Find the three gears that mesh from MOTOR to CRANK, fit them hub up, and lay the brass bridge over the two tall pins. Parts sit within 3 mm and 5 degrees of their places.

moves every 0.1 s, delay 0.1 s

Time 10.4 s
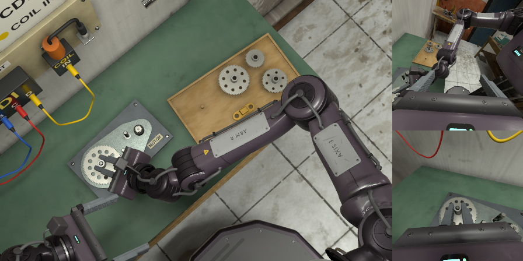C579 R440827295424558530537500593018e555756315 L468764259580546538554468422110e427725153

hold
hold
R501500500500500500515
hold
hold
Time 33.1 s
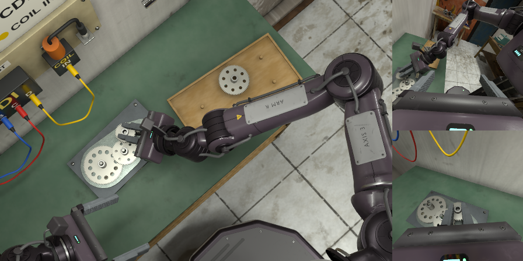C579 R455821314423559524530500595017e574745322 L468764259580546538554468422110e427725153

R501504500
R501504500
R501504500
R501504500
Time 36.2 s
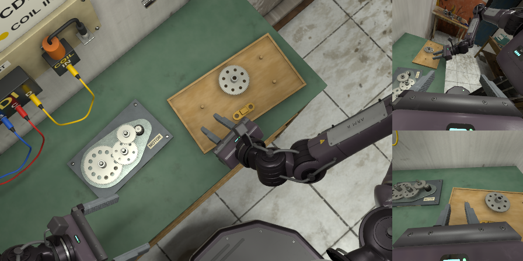C579 R513820319444559558572500569033e612742316 L469764259580546538554468422110e427725154

R550504506501513500500
R546507508501511500500
R533510510501507500500e513499492
R514513511500503500500
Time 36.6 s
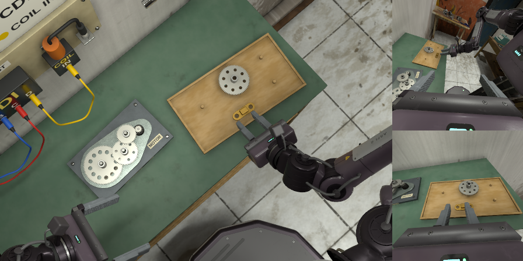C579 R531823322454559566582500557033e619743312 L469764259580546538554468422110e427725154

R502511508
hold
hold
hold
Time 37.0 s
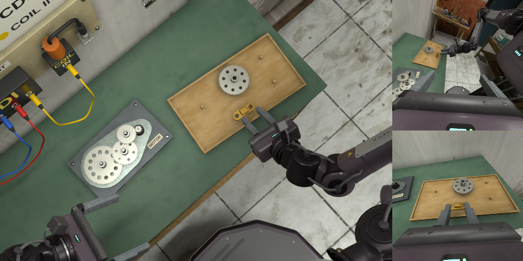C579 R533827325455559567583500556033e621743311 L469764259580546537554468422110e427725154

R501499499
hold
hold
hold
hold
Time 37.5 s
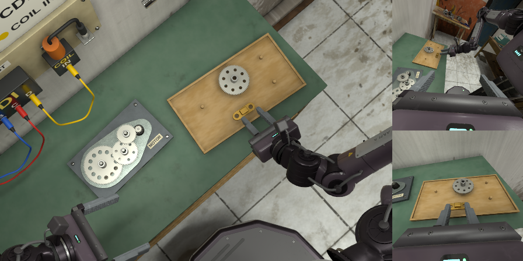C579 R533827325455559567583500556033e621743311 L469764259580546538554468422110e427725154

R500500498
hold
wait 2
R497503503
R494508508
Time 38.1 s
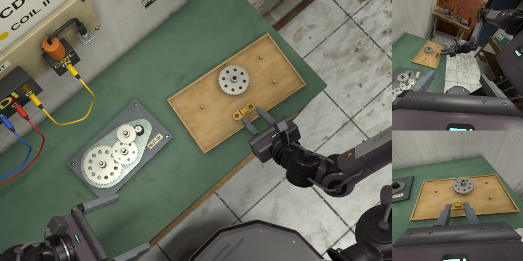C579 R532827325455559567583500556033e620743311 L469764259580546537554468422110e427725154

R492511511
R492511512
R493509510
R495507507
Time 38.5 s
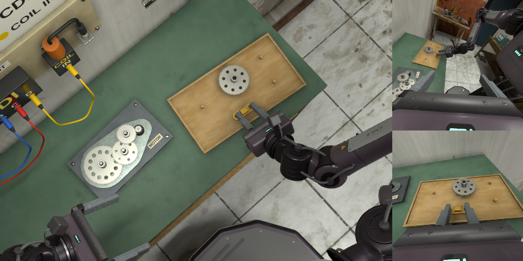C579 R529831330455559567583500556033e618745312 L469764259580546538554468422110e427725154

R498503503
R500500500
hold
R501499499500500500467
hold
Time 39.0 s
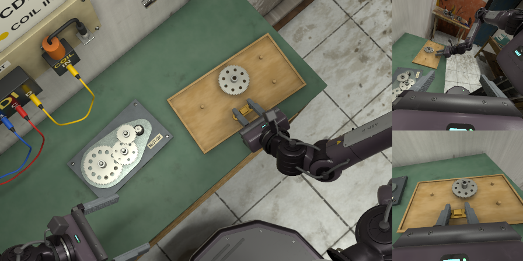C579 R528833332455559567583500556033e617745313 L469764259580546538554468422110e427725154

hold
hold
hold
hold
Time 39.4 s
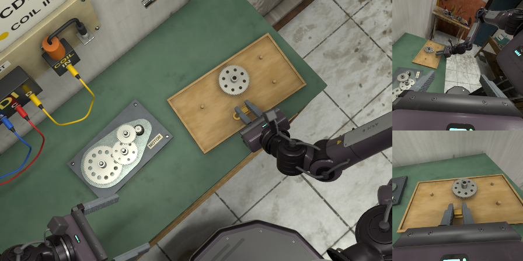C579 R528833332455559567583500556019e617745313 L469764259580546538554468422110e427725154

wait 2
R500489499
R499478498
R493467496500499500500
R484461494501497500500
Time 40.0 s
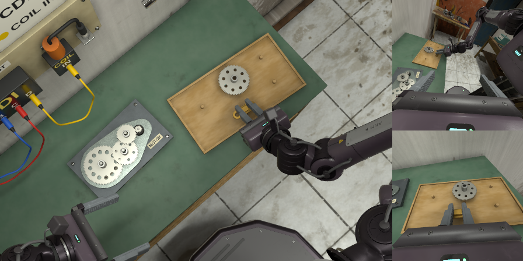C579 R528829332455559567583500556019e619743312 L469764259580546537554468422110e427725154

R469470489501491500500
R456484485500486501500
R452493484500483501500
R454496485500482500500
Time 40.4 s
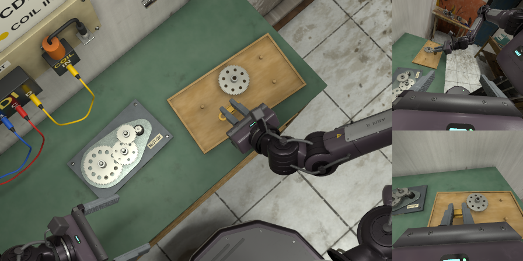C579 R515817328447558561575500566019e619740313 L469764259580546538554468422110e427725154

R457497485500481500500e479501511
R460497485499481500500
R461497485499482500500
R461498485500482500500
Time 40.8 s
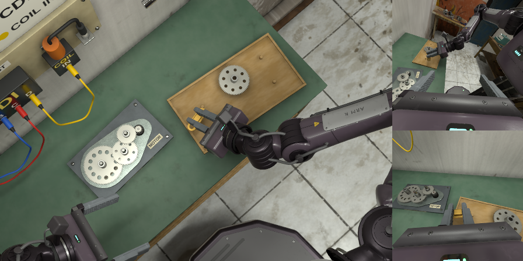C579 R495816322432559544554500584019e610742317 L469764259580546537554468422110e427725154

R459498486500481500500
R457497486500481500500
R454497484500482500500
R452497483500484501500
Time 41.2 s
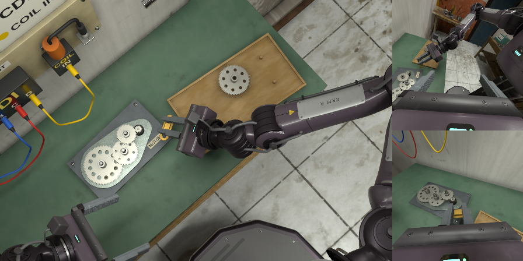C579 R474815315422559520525500597019e595744322 L469764259580546538555468422110e427725154

R455498484500488501500
R461499487500493500500e460503502
R474504490500497500500
R488507494
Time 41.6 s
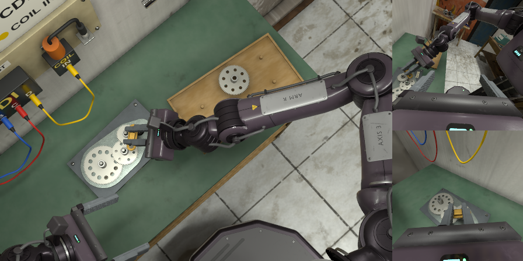C579 R456815309419559508510500600019e581746323 L468764259580546538554468422110e427725153

R497505498
hold
hold
hold
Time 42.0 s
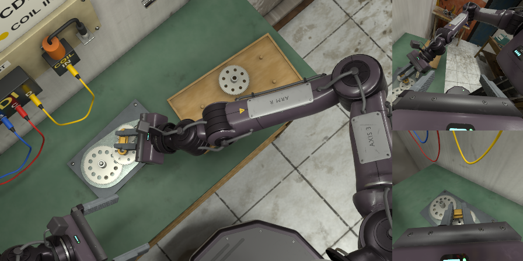C579 R452817308419559507509500600019e577747322 L469764259580546538554468422110e427725153

hold
hold
R502499500
R502499501
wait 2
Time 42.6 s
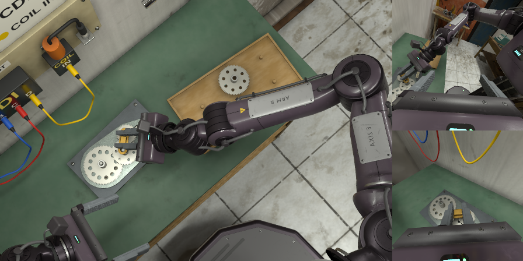C579 R453817308419559507509500600019e578747322 L469764259580546538554468422110e427725153

hold
R501500499
R501501499
R501502500
R501503500
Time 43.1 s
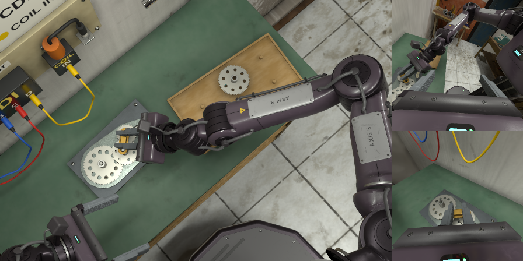C579 R453818308419559507509500600019e577747322 L469764259580546538554468422110e427725153

R501504499
R501504499
R501504500
R501504500
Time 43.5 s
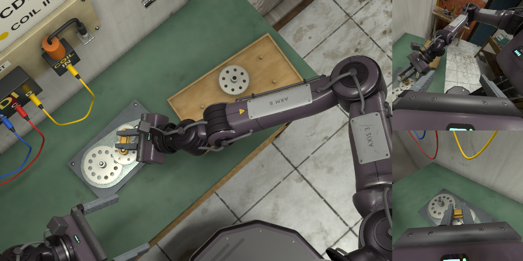C579 R453820308419559507509500600019e577748322 L469764259580546538554468422110e427725153

R501504499
R501504499
R501503499
hold
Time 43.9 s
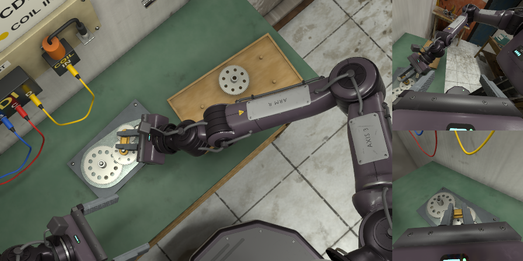C579 R453822308419558507509500600019e577749322 L469764259580546538554468422110e427725153

hold
R501501499500499500514
hold
hold
hold
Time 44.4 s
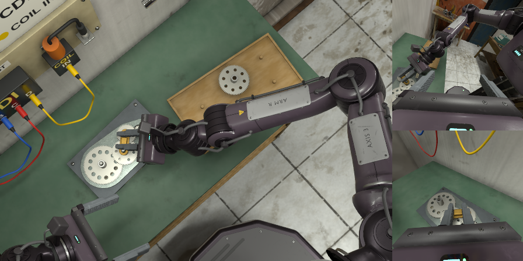C579 R452822308419558507508500600019e576749321 L469764259580546538554468422110e427725153

hold
hold
hold
hold
R502495499
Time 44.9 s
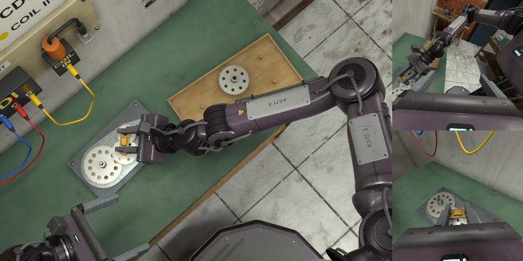C579 R452822308419558507508500600033e576749321 L469764259580546537554468422110e427725153

R504486499
R508476497500501500527
R516470491
R524471483
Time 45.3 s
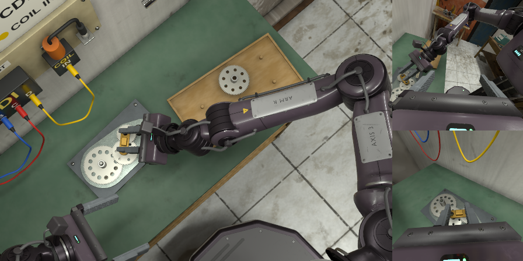C579 R455815307419559507509500600033e579747322 L468764259580546538554468422110e427725153

R532477476
R534483473
R532487474e524492499
R527490479
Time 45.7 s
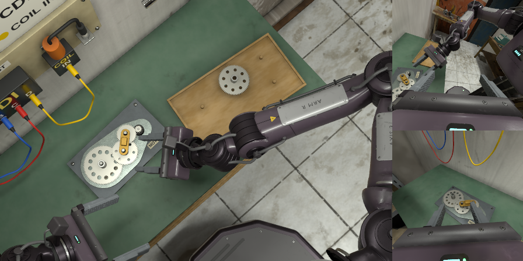C579 R469806297419559507509500600060e591743322 L469764259580546538554468422110e427725153

R519493485
R511496491
R504498496
hold
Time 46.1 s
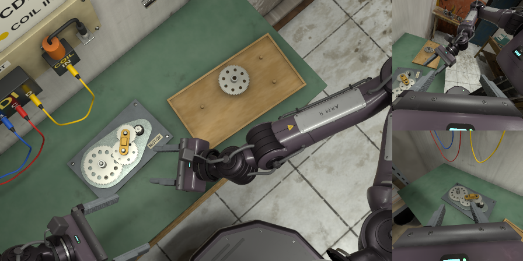C579 R476803291419559507509500600060e598741322 L469764259580546538554468422110e427725154

hold
R501499499
hold
hold
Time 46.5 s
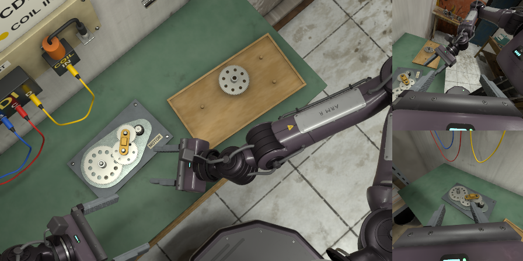C579 R476803291419559507509500600060e598741322 L469764259580546537554468422110e427725154

hold
hold
hold
hold
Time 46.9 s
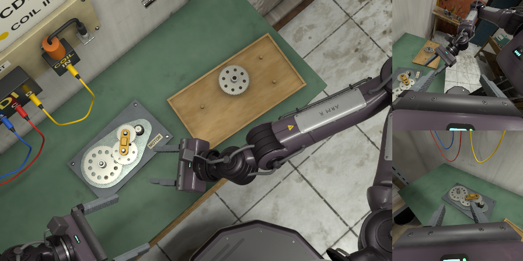C579 R476803291419559507509500600060e598741322 L469764259580546538554468422110e427725154

done
